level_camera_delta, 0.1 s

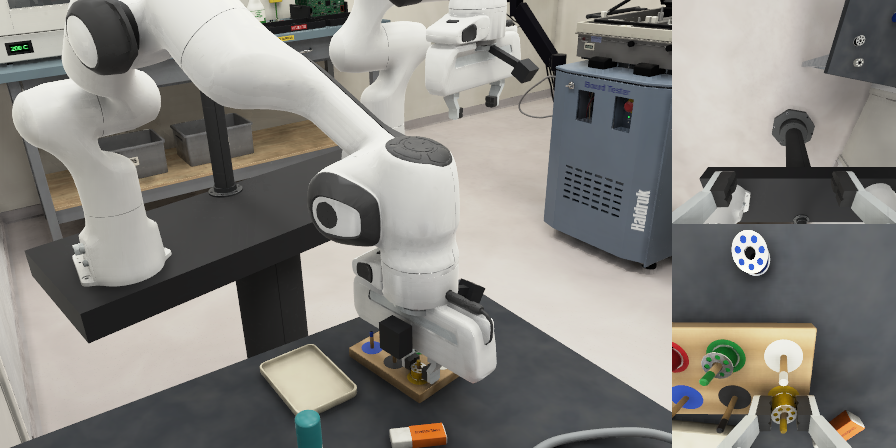R 74 484 619, 0 100 0, 64 0 -77, 19. L 213 261 1006, 0 100 0, -77 0 -64, 80. Camera 516, -3 42 91, 100 6 0

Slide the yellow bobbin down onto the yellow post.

R500500500500500500515 L500500500
